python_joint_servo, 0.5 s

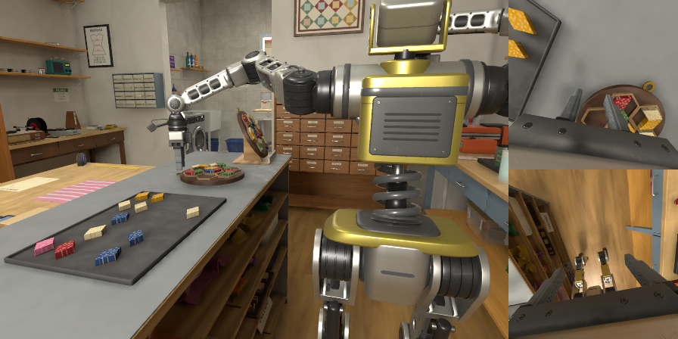R joints 128 28 -101 98 -56 94 -113, 394 -89 295, 0 0 -100, 0 -100 0, 110. L joints 111 33 105 86 69 66 -2, 193 656 73, 0 0 -100, 94 35 0, 41. Torso joints 417. Base. Camera -755 106 313, 93 28 -24, 29 -96 -1
right.servo_j([2.232, 0.497, -1.763, 1.704, -0.984, 1.634, -1.971])
right.gripper.move(0.110)
left.servo_j([1.942, 0.581, 1.834, 1.493, 1.198, 1.145, -0.026])
left.gripper.move(0.041)
torso.move(0.417)
base.move(0.000, 0.000, 0.000)

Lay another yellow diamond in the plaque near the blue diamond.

left.servo_j([2.024, 0.716, 1.680, 1.667, 1.249, 1.148, -0.077])
